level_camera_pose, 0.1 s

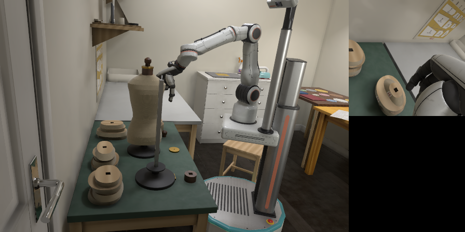R -29 362 1412, 0 100 2, -71 -2 70, 53, tips 22 15 177, 21 117 178, 9 62 104, -14 57 93, -30 55 84. Base. Camera 608, 3 32 95, 100 -8 0
R493590603500600502429498570053t500500500i500500500m500500500r500500500l500500500 B500500500

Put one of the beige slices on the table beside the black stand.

R487598610498600505441495580052t500496500i500505500m500500501r500500501l500500501
